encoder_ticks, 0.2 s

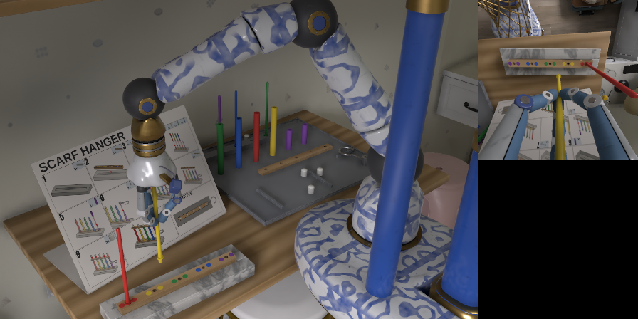R joints -47 28 22 91 -11 64 12, 279 431 203, -1 -1 -100, 50 87 -1, 3, tips 0 -9 147, 9 6 146, -7 5 146. Torso joints 586. Base. Camera -531 822 834, 70 -51 -49, -59 -81 0
1516,2367,2301,3083,1918,2777,2181,3,0,-9,147,9,6,146,-7,5,146,586,0,0,2048

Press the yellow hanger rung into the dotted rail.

1474,2407,2300,3061,1904,2757,2224,0,0,-1,142,-1,-1,140,2,-1,141,586,0,0,2048
